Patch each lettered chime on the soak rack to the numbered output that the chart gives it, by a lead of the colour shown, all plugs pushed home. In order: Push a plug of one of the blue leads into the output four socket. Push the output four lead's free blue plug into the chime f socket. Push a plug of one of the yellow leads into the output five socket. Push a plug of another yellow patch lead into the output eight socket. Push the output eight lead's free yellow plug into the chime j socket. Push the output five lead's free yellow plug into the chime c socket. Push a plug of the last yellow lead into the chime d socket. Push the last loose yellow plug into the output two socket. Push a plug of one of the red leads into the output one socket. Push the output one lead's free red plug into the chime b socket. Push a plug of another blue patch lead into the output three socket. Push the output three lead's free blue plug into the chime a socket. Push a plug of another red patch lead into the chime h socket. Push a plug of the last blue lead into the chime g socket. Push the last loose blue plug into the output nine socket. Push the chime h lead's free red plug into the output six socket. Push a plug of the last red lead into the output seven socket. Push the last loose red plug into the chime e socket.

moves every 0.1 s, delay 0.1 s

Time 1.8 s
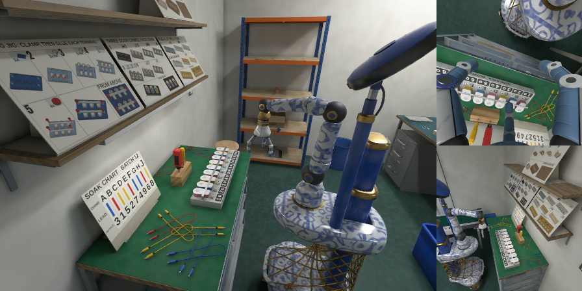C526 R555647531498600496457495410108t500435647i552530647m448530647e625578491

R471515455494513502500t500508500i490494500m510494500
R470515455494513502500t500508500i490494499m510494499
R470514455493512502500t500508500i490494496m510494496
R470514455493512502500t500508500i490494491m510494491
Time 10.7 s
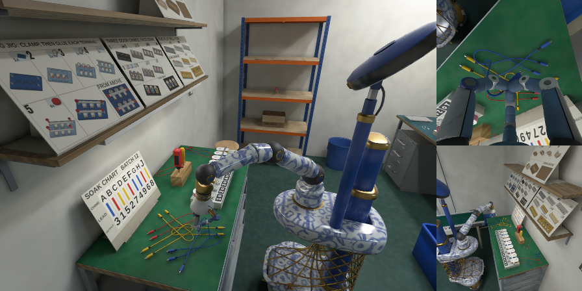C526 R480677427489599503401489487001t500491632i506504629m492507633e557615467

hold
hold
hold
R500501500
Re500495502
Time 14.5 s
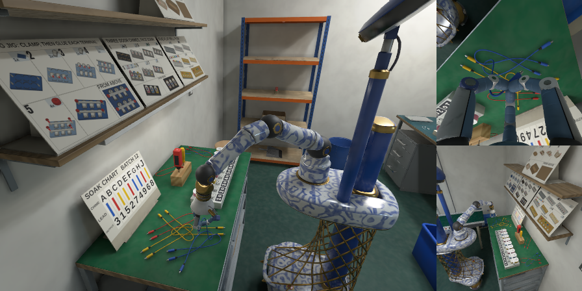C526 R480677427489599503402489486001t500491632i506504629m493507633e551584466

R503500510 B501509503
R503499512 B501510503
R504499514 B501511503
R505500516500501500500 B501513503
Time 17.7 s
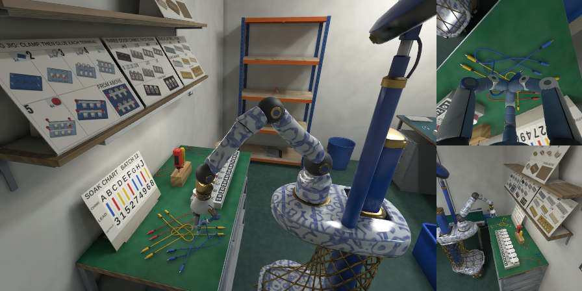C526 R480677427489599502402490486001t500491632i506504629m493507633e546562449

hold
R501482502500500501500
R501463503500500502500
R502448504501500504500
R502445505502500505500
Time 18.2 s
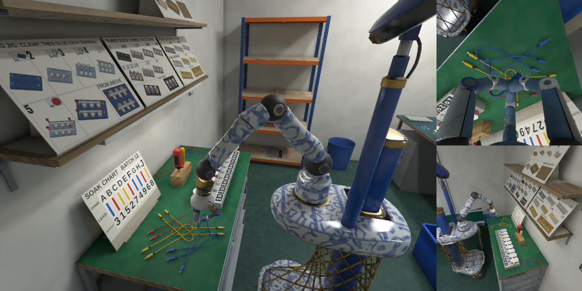C526 R481664428486599503402486486001t500491633i506503629m493507633e553556451

R502443505502500505500
R502443505502500505500
R502442505502501506500
R502443504502501506500
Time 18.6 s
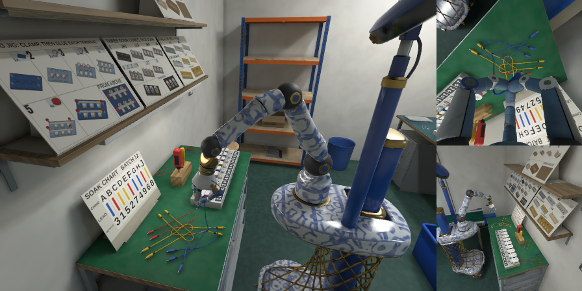C526 R481643430479598505403480486001t500491633i506503629m493507633e566547452

R501443504502500506500
R501445503502500506500
R501452502501500505500
R501460501501500504500
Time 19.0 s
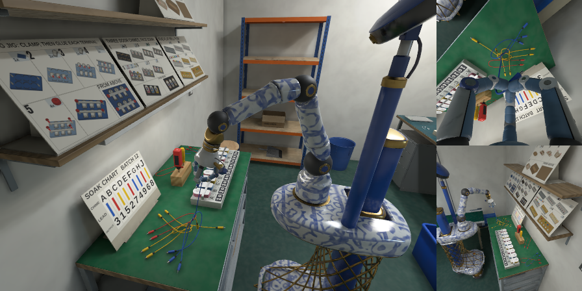C526 R482620432470595507405471486001t500491633i506503629m493507633e577543454

R500469501501501503500
R500477500501501502500
R500483500501500501500
R500485500
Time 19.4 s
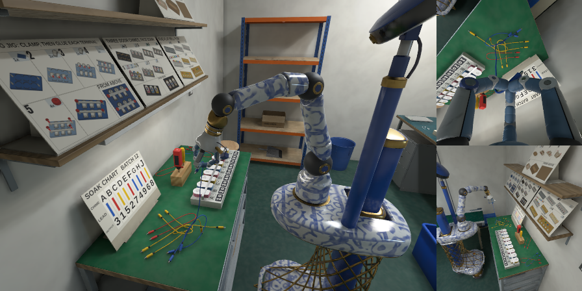C526 R482608432466594508406467486001t500491633i506503629m493507633e580542454

R500487500500500501500
R500488500
R500489500500500501500
R500489500
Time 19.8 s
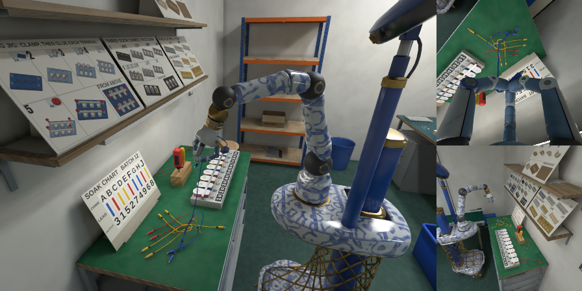C526 R482602432465593508407466486001t500491633i506503629m493507633e581542454

R500489500501500501500
R500489500
R501489500
R500488501
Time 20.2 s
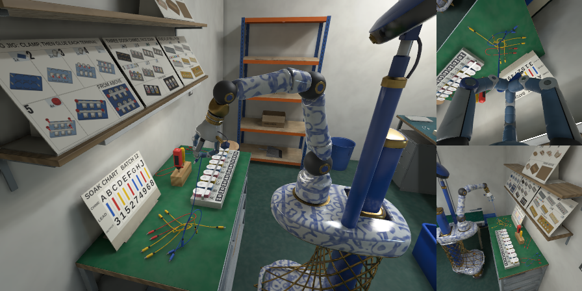C526 R482598432464593509407466485001t500491633i506503629m493507633e581541454

R500487501
R500485500
R500474500
R500462500
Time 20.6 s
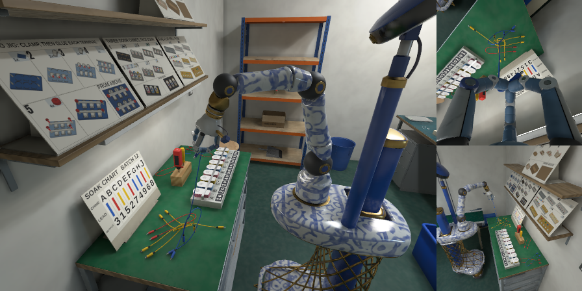C526 R482592432464593509407466485001t500491633i506503629m493507633e581542454

R500456500
R500456500
R500465500
R500475500
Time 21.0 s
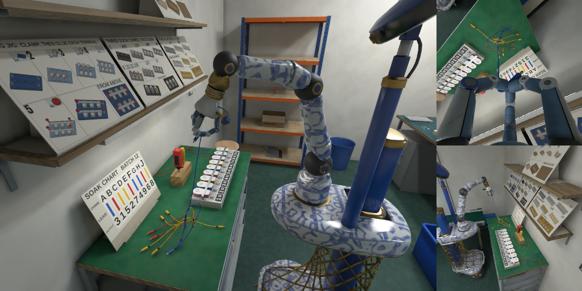C526 R482574432464593509407465485001t500491633i506503629m493507633e576543453

R500487500
R500494500
R499497500500500501500
hold
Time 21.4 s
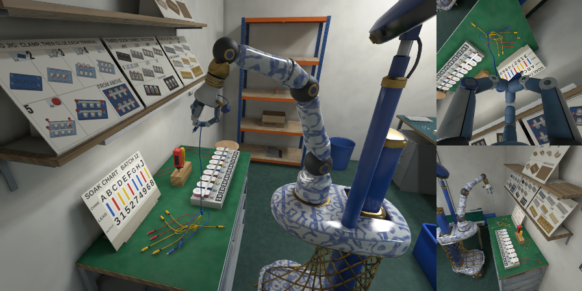C526 R482569432464593509407465486001t500491633i506503629m493507633e575544452

R500500501
hold
hold
hold
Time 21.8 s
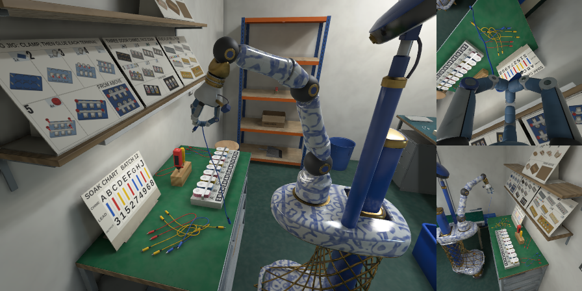C526 R482569432463593509408465486001t500491633i506503629m493507633e575544452

hold
hold
hold
hold
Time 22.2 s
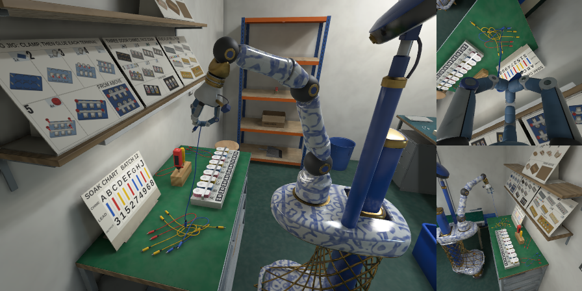C526 R482569432463593509408465486001t500491633i506503629m493507633e575544452

hold
hold
hold
hold
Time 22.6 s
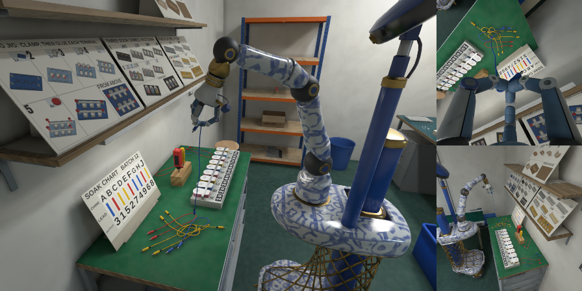C526 R482569432463593509408465486001t500491633i506503629m493507633e575544452

hold
hold
hold
hold
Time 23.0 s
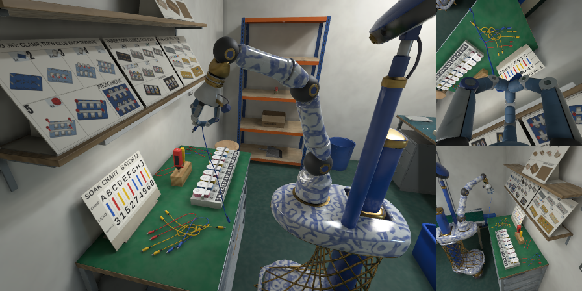C526 R482569432463593509408465486001t500491633i506503629m493507633e575544452

hold
hold
hold
hold
